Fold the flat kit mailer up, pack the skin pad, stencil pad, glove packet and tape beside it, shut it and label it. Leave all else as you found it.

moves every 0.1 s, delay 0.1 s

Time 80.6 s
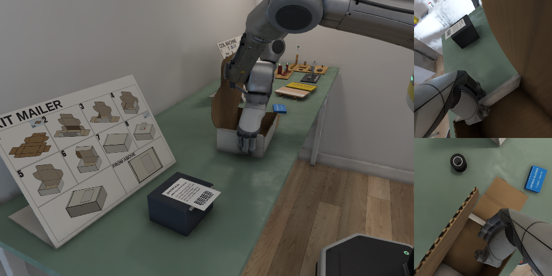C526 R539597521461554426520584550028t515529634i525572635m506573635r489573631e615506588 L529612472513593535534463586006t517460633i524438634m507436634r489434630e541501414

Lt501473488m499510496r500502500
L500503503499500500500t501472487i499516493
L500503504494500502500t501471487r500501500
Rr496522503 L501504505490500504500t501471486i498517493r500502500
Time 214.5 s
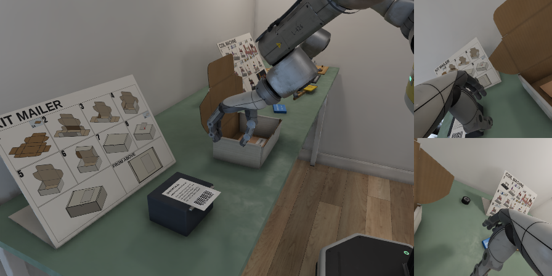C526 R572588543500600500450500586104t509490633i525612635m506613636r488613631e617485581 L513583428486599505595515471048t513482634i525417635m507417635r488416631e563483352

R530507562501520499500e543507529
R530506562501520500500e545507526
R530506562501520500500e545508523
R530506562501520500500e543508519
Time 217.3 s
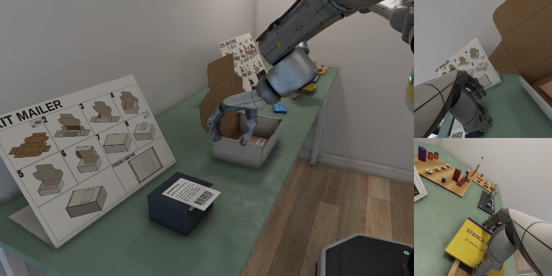C526 R621615651501600502561498579104t509490633i525612635m506613636r488613631e666507607 L513583429486599505595515471048t513482634i525417635m507417635r488416631e563483352

hold
Rt501504501i500498501m500498500r500497500
Rt501507501i500495501m500495500r500494500
Ri500492501m500492500r500494500
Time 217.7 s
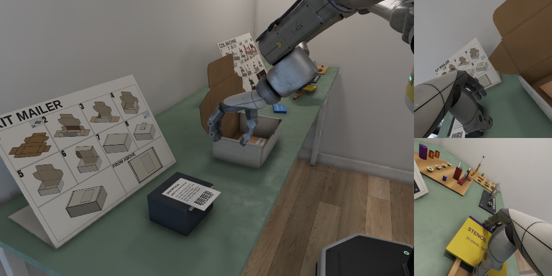C526 R621616651501600502560498580104t509491633i525612635m506612635r489612631e665507607 L513583429486599505595515471048t513482634i525417635m507417635r488416631e563483352

Rt500499500i500502499m500495500r500494500
Rm500495500r500495500
Rt501508502i500503499m501500500r500499500
Rt501518503i500498501m500498500
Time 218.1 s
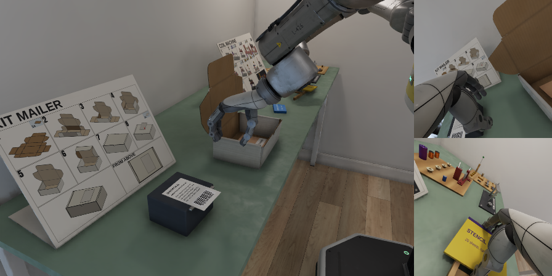C526 R621616651501600502560498580101t509490633i525608636m506605635r489605631e665507607 L513583429486599505595515471048t513482634i525417635m507417635r488416631e563483352

Rt501526503i500493502m500495500r500499501
Rt501525502i500490502m500492500r500495501
Rt500522502i499489503
Rt500522501m500490500
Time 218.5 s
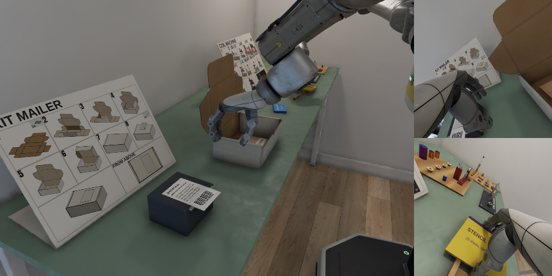C526 R621616651501600502560498580096t510495634i525608636m507607635r489607631e665507607 L513583429486599505595515471048t513482634i525417635m507417635r488416631e563483352

R501498498t500522502
Rt500523502i500490502m500492500
R500499498t500524502
Rt500524502i500491502
Rt500524502
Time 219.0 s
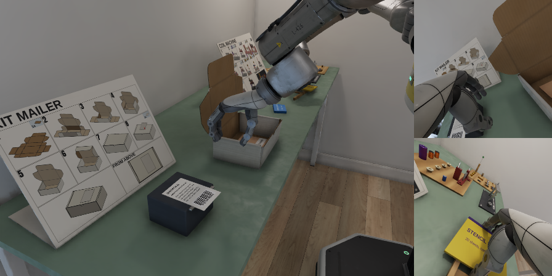C526 R621616651501600502561498580096t509494634i525607636m507605635r489606631e665507607 L513583429486599505595515471048t513482634i525417635m507417635r488416631e563483352

Rt500524502
R501489499t500524502e500495499
R501471499t500524502e509485497
R498457494500499500500t500524502m499493500
R494456484500497500500t500524502
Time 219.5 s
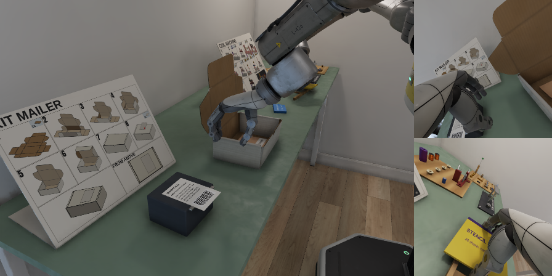C526 R621611651501600502560498580096t509494633i525607637m507605635r489606631e667504607 L513583429486599504595515471048t513482634i525417635m507417635r488416631e563483352

R487465469500492500500t500524502
R479478455500486500500t500524502
R474487445499483500500t500524502
R473492441499482499500t500524502
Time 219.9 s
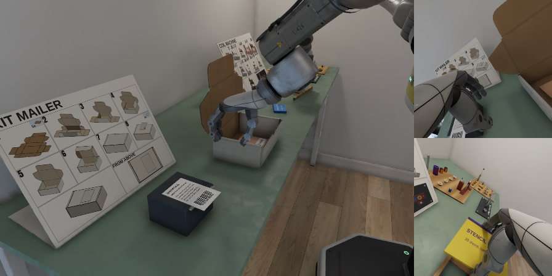C526 R616597640500600502551498586096t509494633i525607637m506605635r489606631e674498605 L513583429486599504595515471048t513482634i525417635m507417635r488416631e563483352

R473493440499482500500t500524502e481493498
R473494439500482500500t500524502e474492497
R473493439499481500500t500524502e471492496
R473493440499482499500t500524502e467493495
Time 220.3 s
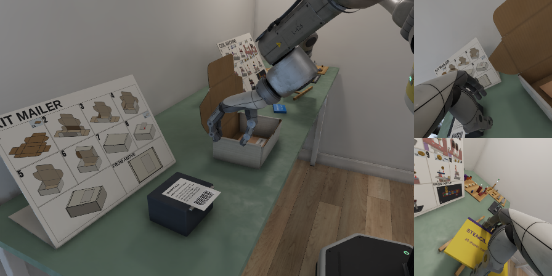C526 R605595616500600502528498596096t509494633i525607637m506605635r489606631e668495604 L513583429486599504595515471048t513482634i525417635m507417635r488416631e563483352

R473493441499482500500t499524502e463494493
R473494441499482500500t499524502e461495492
R473493441499481500500t499524502m500493500e458494489
R474493441499482500500t499524502e456493486
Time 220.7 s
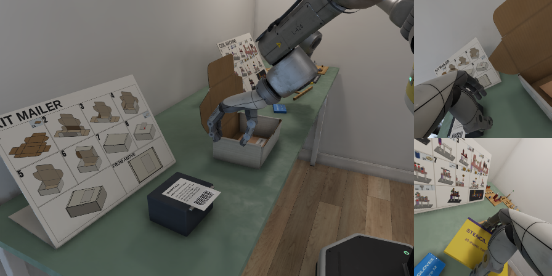C526 R594592592500600502502498600096t509494633i525607637m506605635r489606631e653492602 L513583429486599504595515471048t513482634i525417635m507417635r488416631e563483352

R474493440499482500500t499524502
R474493441499482500500t499524502
R473493441499482500500t499524502
R473493441499482500500t499524502e454495473
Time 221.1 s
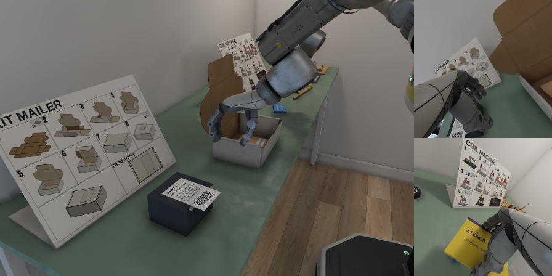C526 R583590567500600502476498597096t509494633i525607637m506605635r489606631e635490595 L513583429486599504595515471048t513482634i525417635m507417635r488416631e563483352

R474493442499482500500t499524502e456495471
R474493442499482501500t499524502e459496469
R473494442499482501500t499524502e461498468
R472496442499481500500t499524502e463500466
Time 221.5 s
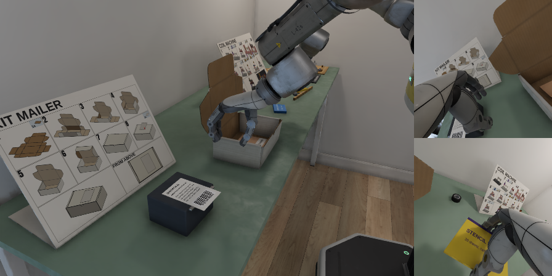C526 R572587543500600501452499588096t509494633i525607637m506605635r489606631e616488583 L513583429486599505595515471048t513482634i525417635m507417635r488416631e563483352

R470497444499482500500t499524502e465501465
R467499446499484501500t499524502
R465500446499485501500t499524502
R464502447500485501500t499524502
